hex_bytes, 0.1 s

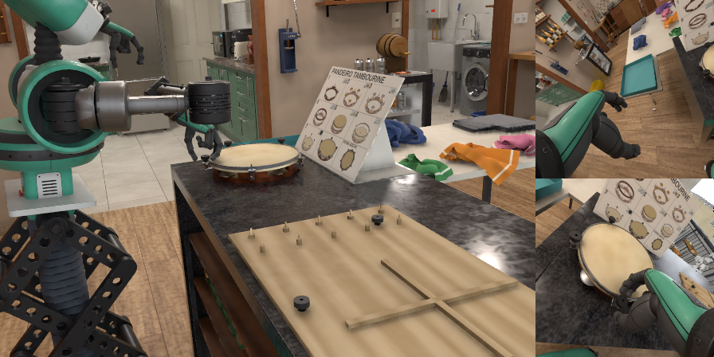R -206 379 1449, 0 100 -1, 100 0 8, 37, tips 15 21 124, 24 73 125, 6 73 125, -10 41 63, -22 40 57. L -466 125 1738, 3 100 1, -72 3 -70, 75, tips 15 -2 124, 24 -92 125, 7 -92 125, -10 -40 66, -21 -39 60. Base. Camera 444, -2 30 95, 100 6 0

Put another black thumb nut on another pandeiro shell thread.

7FB8047988008008009D6800800800800800800800800800800800800800800800800800800800800800384800800800800800800800800800800800800800800800800800800
